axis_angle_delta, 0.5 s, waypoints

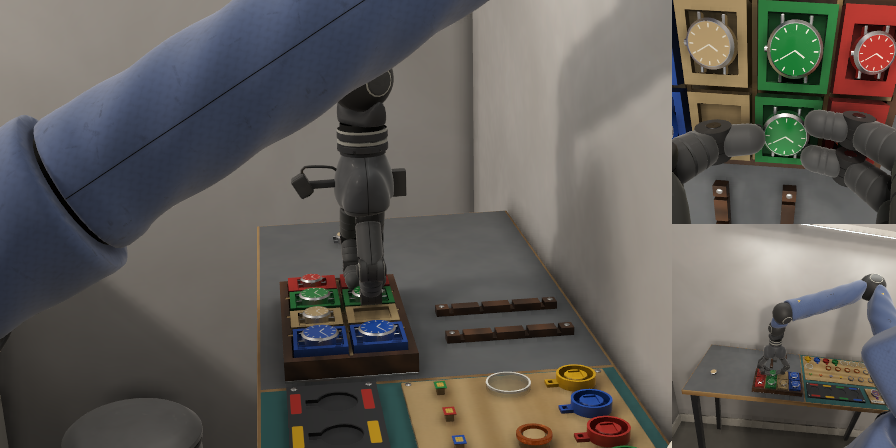R 646 -97 39, -3 -2 -100, 58 82 -3, 28, tips 0 -26 158, 15 25 160, -15 25 160. Base. Camera -156 -1076 550, 58 75 -32, 78 -62 -5

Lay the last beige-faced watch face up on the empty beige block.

position: 0.0 0.0 0.0; gripper: 3.7; thumb: 0.0 -0.4 0.0; index: 0.0 0.4 0.0; middle: 0.0 0.4 0.0
base: 0.0 0.0 0.0
